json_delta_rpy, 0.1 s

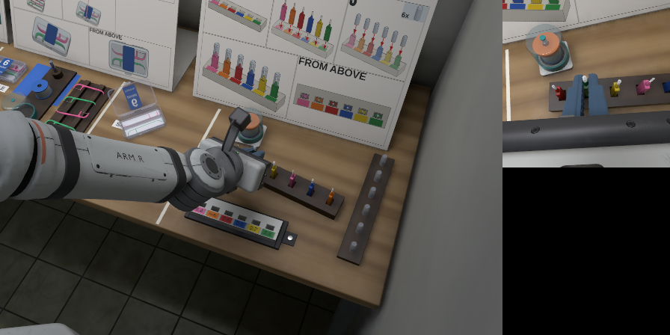R 396 -455 62, 60 -43 -68, -58 -81 1, 5. Base. Camera -64 -426 741, 54 -2 -84, -10 -99 -3

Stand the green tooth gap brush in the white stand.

{"arm": {"position": {"x": -0.5, "y": 0.4, "z": 7.4}, "rotation": {"roll": 0.0, "pitch": -0.1, "yaw": -3.3}, "grip": 0.00}}
